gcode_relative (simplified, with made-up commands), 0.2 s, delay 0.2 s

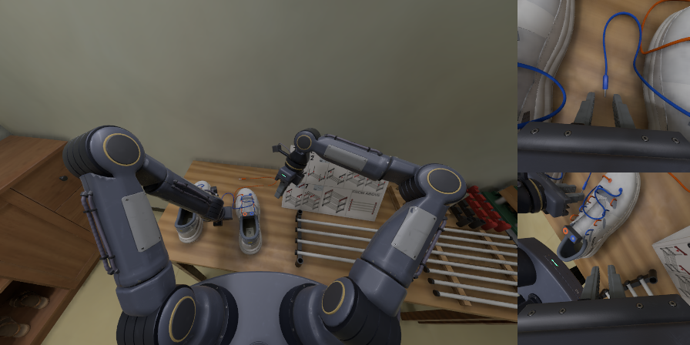R 415 -77 1005, -25 32 -91, 71 -58 -40, 13. L 407 165 825, 32 4 -95, 10 -99 -1, 28. Base. Head 0 49. Camera 51 0 1538, 66 0 -75, 0 -100 0

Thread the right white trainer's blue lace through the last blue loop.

T1 G91 G1 X-2.6 Y-3.6 Z1.3 A1.5 B-2.5 C5.8 S12.6
T2 G91 G1 X8.6 Y1.8 Z1.7 A-0.6 B7.3 C0.0 S28.0
